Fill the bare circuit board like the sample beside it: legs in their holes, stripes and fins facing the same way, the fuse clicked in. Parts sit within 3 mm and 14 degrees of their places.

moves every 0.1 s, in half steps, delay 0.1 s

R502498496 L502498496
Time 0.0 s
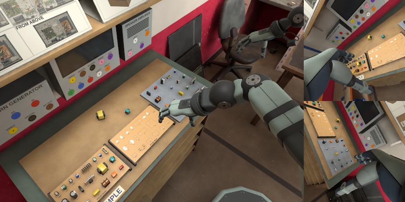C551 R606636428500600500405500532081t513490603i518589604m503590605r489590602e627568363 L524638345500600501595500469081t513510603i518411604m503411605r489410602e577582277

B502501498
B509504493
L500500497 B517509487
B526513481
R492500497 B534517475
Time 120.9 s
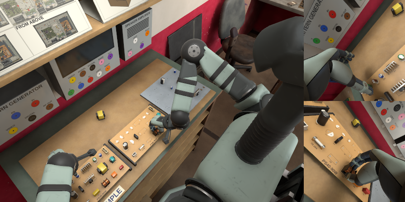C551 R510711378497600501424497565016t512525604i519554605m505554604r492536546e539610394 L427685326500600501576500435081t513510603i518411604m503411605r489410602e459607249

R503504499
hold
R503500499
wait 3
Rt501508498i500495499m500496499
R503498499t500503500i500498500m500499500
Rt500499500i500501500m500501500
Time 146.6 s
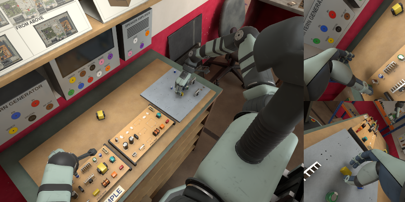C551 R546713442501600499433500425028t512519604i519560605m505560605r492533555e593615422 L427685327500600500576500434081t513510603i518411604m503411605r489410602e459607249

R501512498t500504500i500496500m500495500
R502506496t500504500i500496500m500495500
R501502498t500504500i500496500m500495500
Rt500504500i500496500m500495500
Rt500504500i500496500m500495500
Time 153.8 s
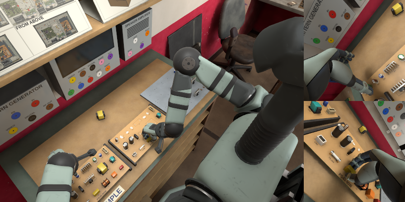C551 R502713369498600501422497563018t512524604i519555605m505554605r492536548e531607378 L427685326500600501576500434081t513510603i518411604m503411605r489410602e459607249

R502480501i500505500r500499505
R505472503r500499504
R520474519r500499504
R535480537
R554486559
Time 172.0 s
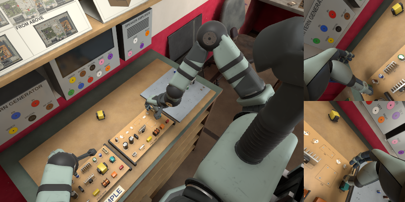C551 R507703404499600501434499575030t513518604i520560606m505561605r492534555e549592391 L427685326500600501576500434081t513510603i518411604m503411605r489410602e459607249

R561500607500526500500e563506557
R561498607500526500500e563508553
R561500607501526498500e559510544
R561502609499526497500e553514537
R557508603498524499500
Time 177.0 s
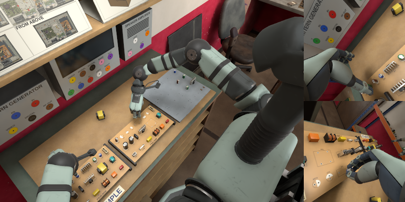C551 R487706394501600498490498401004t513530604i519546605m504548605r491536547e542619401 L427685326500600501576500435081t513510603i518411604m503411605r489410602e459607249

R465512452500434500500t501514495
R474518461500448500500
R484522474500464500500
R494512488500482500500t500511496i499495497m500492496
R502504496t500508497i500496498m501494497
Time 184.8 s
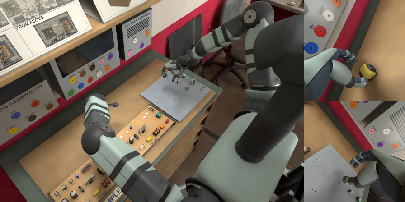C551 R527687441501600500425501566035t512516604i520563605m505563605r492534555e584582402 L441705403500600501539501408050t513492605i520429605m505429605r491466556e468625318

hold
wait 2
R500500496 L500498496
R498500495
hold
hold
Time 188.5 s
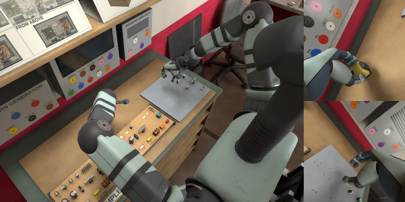C551 R526687441501600500425501566035t512516604i520563605m505563605r492534555e583582402 L454699401500600501546501411029t512482604i520440605m505440605r491466550e469617316

L620496478500474500500
R501498498 L619498480500474500500m500508498r500499499
L617502479501474503500
L615506478501474503500
L603514481500478500500
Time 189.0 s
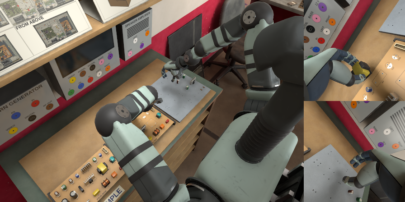C551 R527687441501600500425501566035t512516604i520563605m505563605r492534555e583582402 L486698396498600502565502424029t513482604i519440605m505440605r491465548e481611326

L581522484500482500500
L553530488500488500500
L526526492500494500500e518528518
L506514496
hold
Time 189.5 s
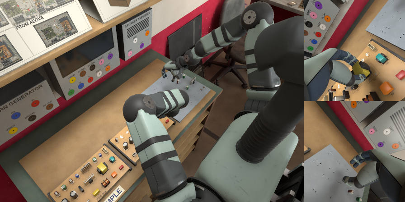C551 R527687441501600500425501566035t512516604i520563605m505563605r492534555e583582402 L505704392498600502575503434029t513482604i519440605m505440605r491465548e494616336

hold
L502498496
hold
L501502498502500501500
L498506499
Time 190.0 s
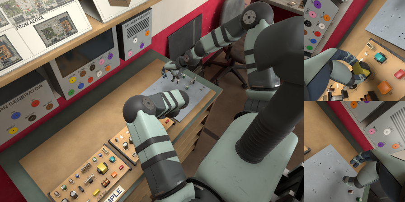C551 R527687441501600500425501566035t512516604i520563605m505563605r492534555e583582402 L505705392498600502575503434029t513482604i519440605m505440605r491465548e494617336

L499508497
L501508498
L501508498
L499506497
L500506496t500483496r500499499
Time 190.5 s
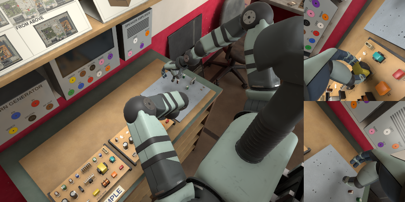C551 R527687441501600500425501566035t512516604i520563605m505563605r492534555e583582402 L505707393497600502575503434029t513482604i519440605m505440605r491465548e495618337

hold
L501500498
hold
L500500496
hold
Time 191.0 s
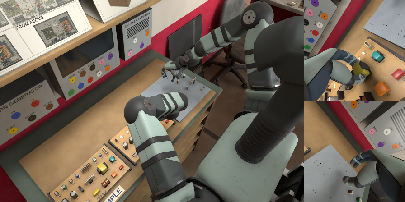C551 R527687441501600500425501566035t512516604i520563605m505563605r492534555e583582402 L505708393497600502575503434029t512482604i519440605m505440605r491464547e495619337

L502500496
hold
L501500498
L499502497
L499504497
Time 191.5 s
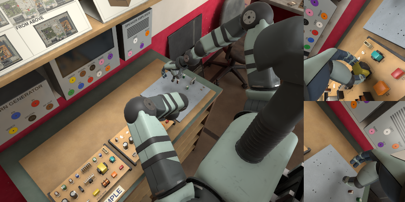C551 R527687441501600500425501566035t512516604i520563605m505563605r492534555e583582402 L505709393497600502575503434029t512482604i519440605m505440605r491464547e495619337

hold
L502500496
hold
hold
R508504506500494500500t500501500i500499500m500498500 Lt501487497i500507499m500507498
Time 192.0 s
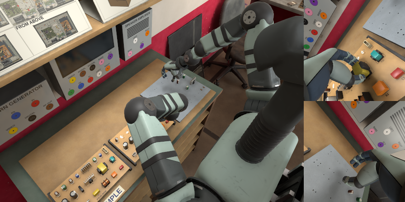C551 R527687441501600500425501566035t512516604i520563605m505563605r492534555e583582402 L505709393497600502575504434029t512482604i519440605m505440605r491464547e495620337

R519510520500486500500t501502500m500499500 L499498497t500496499i500502499m500502499
R533520538499474502500t501507499i500497500m500496499r500500499 Lt500501500i500499500m500499500
R539528552499464502500t500502500i500498500m500499500r500500501 L501498498
R550538566500456500500t500505500i500497500m500497500r500500499 Li500499500m500499500
R555548571500452500500t500498500i500499500m500500501r500500501 Lt500501500i500499500m500499500
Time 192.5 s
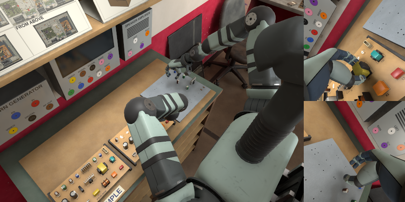C551 R534692451501600499412501548028t513520604i520561605m505561605r492534555e590588408 L505709393497600502575503434033t512483604i520438605m505438606r491464547e495620337

R551558560500458500500t500498500 Lt500503500i500497500m500497500
R539562543502468501500i500501500m500501500 Lt500506500i500495500m500495500r500501502
R522554524502482501500 L500494496t500505500r500502505
R507540508500492500500 L500490496t500503500r500502505
R501520498 L500480496r500501505
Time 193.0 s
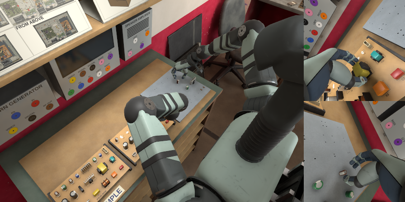C551 R544708463501600499402501520030t513518604i520561605m505561605r492534556e594607420 L505709393497600502575503434043t512489604i520433605m505433606r491465550e495620337

R500504496 L499470497r500501504
L496452494
L492436489
R501498498 L477422478r500500501e482440469
L458416462e471426450
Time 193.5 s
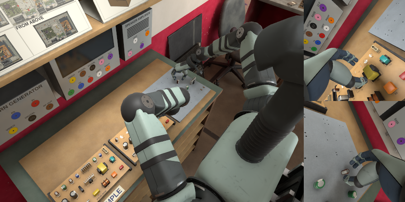C551 R545710463501600499402501520030t513518604i520561605m505561605r492534556e593609421 L504697391497600502575504434044t512489604i520433605m505433606r491467555e493612334

L437434443e449438435
L419456428498500499500
L409478423
L406494419
L408498420499498497500
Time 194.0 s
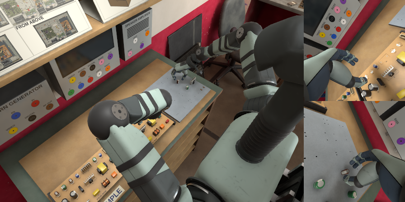C551 R544710463501600499402502520030t513518604i520561605m505561605r492534556e593609421 L483684375498600502575503434044t512489604i520433605m505433606r491466555e478598316

L408498418e429510395
L409498418e437518387
L407500417e446522381
L406500419e459526378
L409500421e471532380
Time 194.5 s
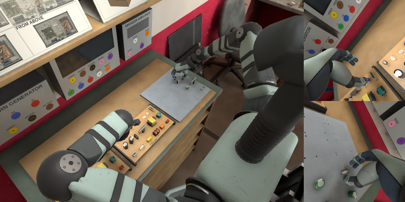C551 R544710463501600499402502520030t513518604i520561605m505561605r492534556e593609421 L458684353499600502576502435044t512489604i520433605m505433606r491466555e461600286

L408500420499500497500
L408498420
L416500426
L428502437
L447506452
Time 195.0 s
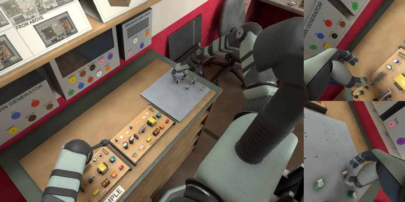C551 R544710463501600499402502520030t513518604i520561605m505561605r492534556e594610421 L434684333500600501576501435044t512489604i520433605m505433606r491466555e457609255

L466506470
L483504485
hold
hold
hold
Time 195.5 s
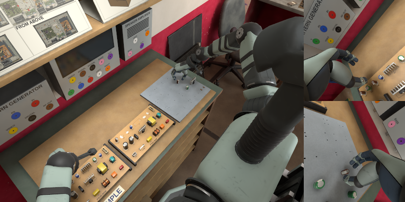C551 R544710463501600499402502520030t513518604i520561605m505561605r492534556e593610421 L427686327500600501576501435044t512489604i520433605m505433606r491466555e458613247

hold
hold
L503498499
hold
L503498499
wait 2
R500508500502498501500t500501500i500499500m500498500
R500518500t500504500i500496500m500495500
R500522500500498500500m500495500
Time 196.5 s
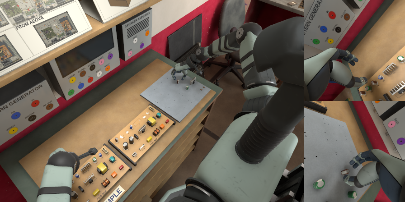C551 R544710464501600500402501519030t513518604i520561605m505560605r492534556e593610421 L427686327500600501576501435044t512489604i520433605m505433606r491466555e458613247

R500520500i500496500m500495500
R501514498t500503501i500496500m500495500
R502508496i500496500m500495500
R501502498t500504500i500495500m500495500
Rt500505500i500495500m500495500
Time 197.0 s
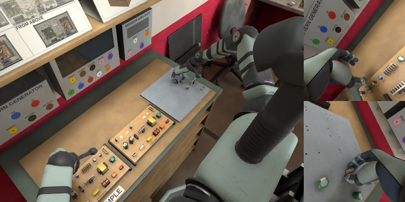C551 R544715464501600500402501518018t513523605i520554605m505552605r492534556e592614422 L427686328500600501576501435044t512489604i520433605m505433606r491466555e458613247

Rt500506500i500495500
Rt500505500i500496500
Rt500503499i500499500m500498499r500500499
R501496498t500507498i499498499m500495498r500500498
R501484498t501510496i499496498m499494497r500500497
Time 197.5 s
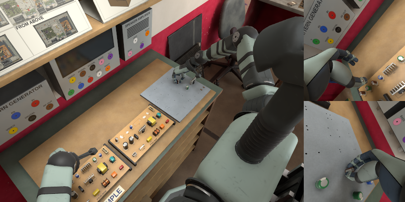C551 R544715464501600500402501518008t513528605i520549606m505548606r492534556e592614422 L427686327500600501576501435044t512489604i520433605m505433606r491466555e458613247

R500468496t501511496i499495498m499494497
R490458484r500500498
R478456467t500511496i499494498m500493497r500500498
R457466442r500500498e488458483
R439478419499500502500r500500498e476462482
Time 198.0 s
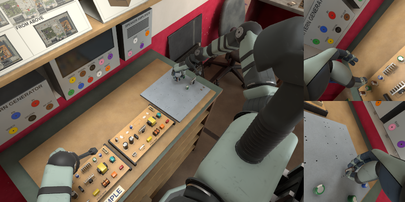C551 R540707459501600500402501519005t513530604i520548605m505547605r492534552e592605419 L427686328500600501576501435044t512489604i520433605m505433606r491466555e458613247

R429488408e459466480
R426494404i499494498r500500498e450474480
R423496401t500513496i499493498r500500498
R425498402502502501500r500501498
R426500400m499493496
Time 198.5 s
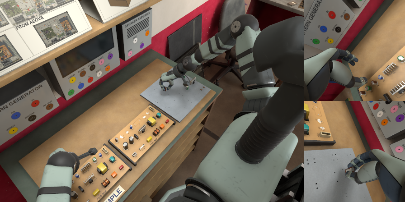C551 R522705437500600499402500518005t513530604i520548605m505547605r492534549e582598414 L427686327500600501576501435044t512489604i520433605m505433606r491466555e458613248

R426500400499500502500t501514495m499492496r500501499
R425498402t501513495r500501499
R426498404t501513495i498492497m500494498
R427500403
R425500402
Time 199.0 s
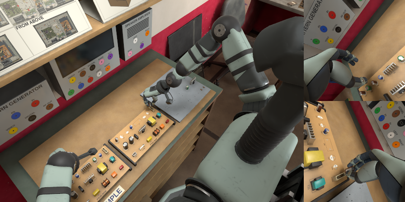C551 R501704411499600500402499519003t513531604i521548605m504544604r492536547e562595405 L427686327500600501576501435044t512489604i520433605m505433606r491466555e458613248

R427498403502502501500t500512496
R428500405501502503500t500511497m501496498e432512443
R435502413t499510497e443518448
R445506429t499509497i498493498e452520452
R468518456t499508497i498494498m500497499e463524471 L504498502
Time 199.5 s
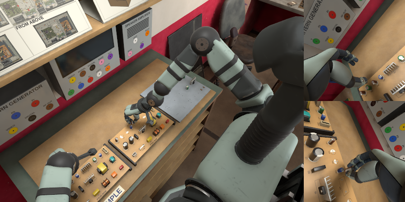C551 R481705385498600500402498520004t513530604i521548605m505545605r492536547e543597389 L427686327500600501576501435044t512489604i520433605m505433606r491466555e458613247

R490526484t499506498i498495498m500498499 Le497504501
R503520499t499505498m500499499
Rt499504499i499496499m500499500r500500501
Rr500499502
R502498501t499507498i499494498m500498499
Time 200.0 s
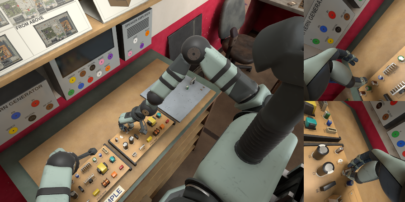C551 R476709379498600500402498520006t513529604i520549606m505545605r492536548e538601386 L427686328500600501576501435044t512489604i520433605m505433606r491466555e457613247

Rt500506498i499495498
R500502504502508501500i499496498m500499499
R501504507502516501500t500505499
R500506504500512500500t500506498i499495498
R502506501t501509497i498494498m500498499r500501499
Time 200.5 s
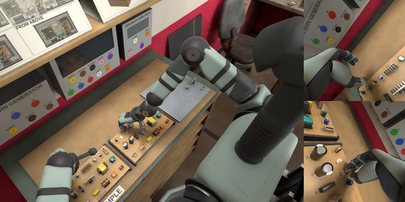C551 R476710380498600501403497525006t512529604i520548605m505545605r492535549e537602385 L427686327500600501576501435044t512489604i520433605m505433606r491466555e457613247

R504504500
R504504500t501509497m500497499r500501498
R502502501t501510497i499492497
R500500500t501511497m500496498
R501500498
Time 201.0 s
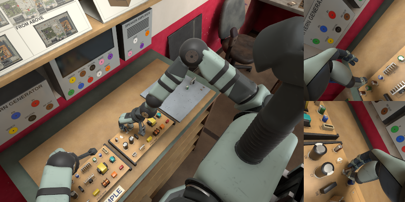C551 R476711381498600501404498527005t512530604i520549605m506545605r492536547e536603385 L427686327500600501576501435044t512489604i520433605m505433606r491466555e457613247

R504500497
R504500500
R504500502t501508497i498494498m499498499
Rt501507498
R503502499m500498500
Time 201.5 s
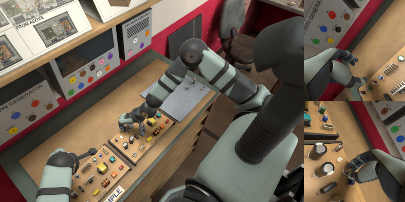C551 R476712380498600501404498527005t512530604i521548605m506545605r492536547e536603385 L427686327500600501576501435044t512489604i520433605m505433606r491466555e457613247

R503504499
R502504501t502508497m500498499
R502502501
Rt501508498
Rt501509497
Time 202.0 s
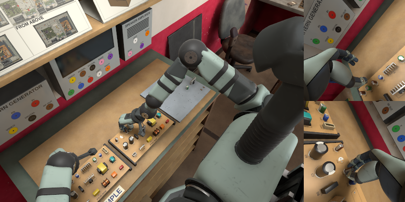C551 R476713380498600501404498527005t513529604i520548605m505545605r492536547e536604385 L427686327500600501576501435044t512489604i520433605m505433606r491466555e457613247

Rt502512496i498492497m500497499
hold
hold
R502500501m500496498
R503500504
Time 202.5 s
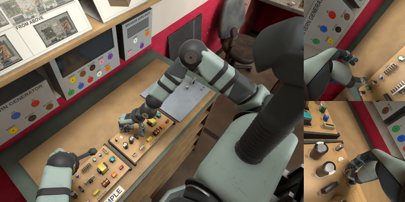C551 R476713380498600501404498527004t513530604i520548605m505545605r492536547e536604385 L427686327500600501576501435044t512489604i520433605m505433606r491466555e457613247

hold
Rt502513496i498491497
hold
hold
Rt501507498i499495498m500498499
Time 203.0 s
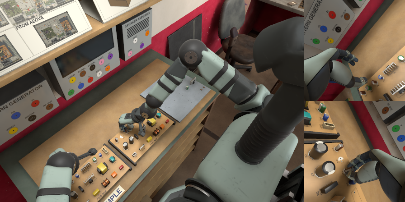C551 R476713381498600501404498527004t513530604i520548605m505545605r492536547e536604385 L427686327500600501576501435044t512489604i520433605m505433606r491466555e457613247

R502498501t500500499i500500499m500499500
Rt500499500i500501500m500501500
hold
Rt500499500i500501500m500502500
Ri500501500m500502500
